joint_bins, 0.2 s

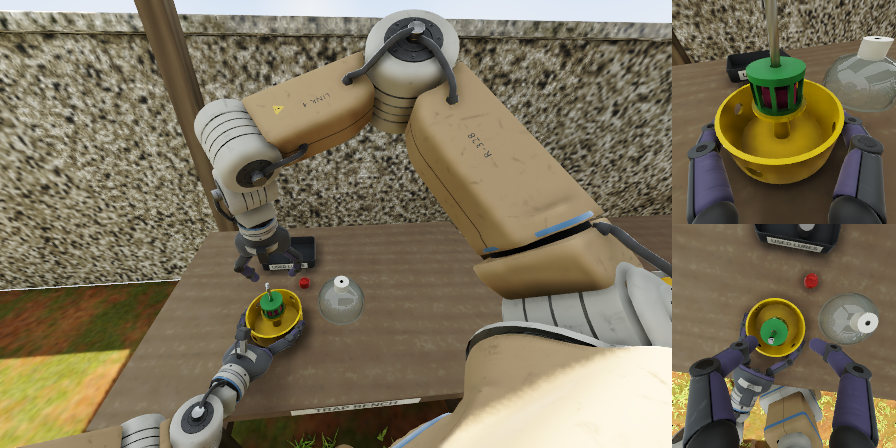R joints 129 12 -119 102 -69 20 -65, 429 -175 179, 19 -10 -98, -50 -87 0, 60, tips 0 -39 146, 0 38 147. L joints 81 -10 -147 83 37 -42 -172, 426 -152 37, 55 -78 -29, -82 -58 0, 126, tips 0 67 147, 0 -76 146. Torso joints 456. Base. Head -41 35. Camera 92 -58 542, 62 -54 -57, -66 -75 0

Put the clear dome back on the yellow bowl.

142 155 128 153 122 130 123 123 128 128 128 128 128 128 128 128 128 128 128 128 128 224 128 128 128 128 128 128 128 128 128 128 128 128
